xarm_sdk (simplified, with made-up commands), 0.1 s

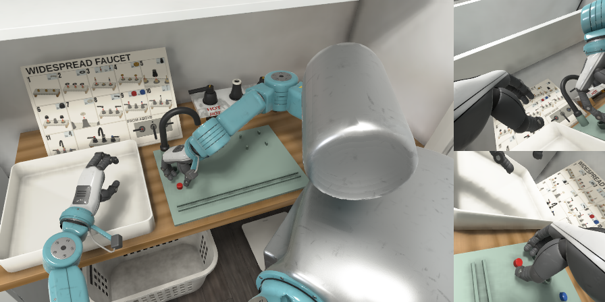R 513 -30 49, 0 0 -100, 100 7 0, 35, tips 15 22 125, 22 72 125, 4 72 125. L 588 109 148, 35 -78 -52, -37 39 -84, 40, tips 15 -19 124, 21 -75 125, 4 -74 125. Base. Camera 81 375 709, 40 -60 -69, -82 -57 2
right.set_servo_cartesian([513.3, -30.0, 49.4, 179.9, 0.0, 93.8])
right.set_gripper_position(309)
right.move_thumb(15.3, 21.7, 124.6)
right.move_index(21.7, 71.5, 125.0)
right.move_middle(4.0, 71.6, 125.4)
left.set_servo_cartesian([588.0, 109.0, 148.0, -121.4, -8.7, -150.3])
left.set_gripper_position(356)
left.move_thumb(15.0, -19.2, 124.5)
left.move_index(21.1, -74.6, 125.2)
left.move_middle(4.3, -74.3, 125.1)
base.move(0.0, 0.0, 0.0)

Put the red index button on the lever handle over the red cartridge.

right.set_servo_cartesian([513.3, -30.0, 42.5, 179.9, 0.0, 93.7])
right.set_gripper_position(252)
right.move_thumb(15.3, 26.7, 124.6)
right.move_index(20.7, 67.5, 126.0)
right.move_middle(4.0, 67.6, 125.4)
left.set_servo_cartesian([587.9, 108.8, 148.0, -121.4, -8.7, -150.3])
left.set_gripper_position(358)
left.move_thumb(14.5, -18.7, 124.2)
left.move_index(21.1, -74.7, 125.2)
left.move_middle(4.3, -74.7, 125.1)
base.move(-0.1, 0.0, 0.0)
